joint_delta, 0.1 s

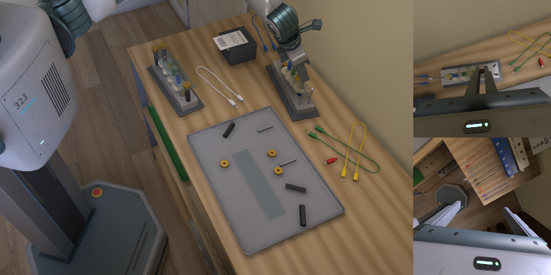R joints 22 131 -9 118 131 -87 15, 332 -501 1228, 0 0 -100, 0 -100 0, 128. L joints 103 58 -119 95 -110 62 74, 698 484 911, 37 21 -91, 48 -88 0, 13. Torso joints 699. Base. Camera 643 -458 1789, -17 57 -80, 97 26 -2

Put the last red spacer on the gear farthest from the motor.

L496498500497499497500487 B500500500
